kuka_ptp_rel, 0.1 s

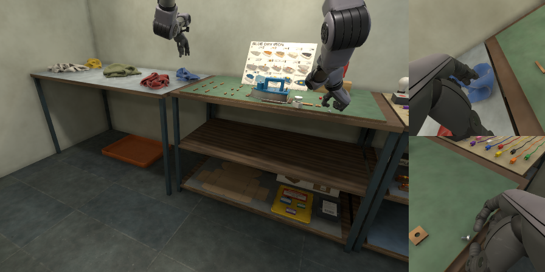R joints -34 13 95 -30 -40 120, 265 -407 818, 42 20 -89, 17 -97 -14, 8, tips 16 30 108, 22 63 110, 5 43 74, -11 40 66, -27 38 59. L joints 21 21 80 23 -65 -4, 592 425 985, 0 0 -100, -100 0 0, 96, tips 15 12 123, 26 -105 124, 5 -106 125, -16 -106 122, -40 -102 103. Torso joints 611. Base. Camera -838 -142 1141, 86 26 -43, 29 -96 1

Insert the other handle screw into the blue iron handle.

R: PTP_REL {A1 1.25, A2 0.05, A3 -1.59, A4 0.19, A5 0.80, A6 -0.50}
R: GRIP(7.9)
L: PTP_REL {A1 0.10, A2 -0.03, A3 -0.09, A4 -0.02, A5 0.01, A6 -0.03}
